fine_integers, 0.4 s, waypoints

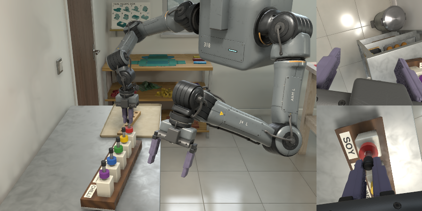R 300 -352 1028, 0 0 -100, -68 73 0, 16. L 489 220 1142, 33 1 -94, 50 -85 17, 94. Camera 967 874 1640, -52 -77 -36, -82 57 -1
29999,-35181,102848,11454,-29218,31,1590,48949,21980,114227,29031,8283,4987,9400

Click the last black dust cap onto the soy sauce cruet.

29815,-35132,101282,11446,-29233,34,25,48967,21985,114233,29029,8281,4989,9400
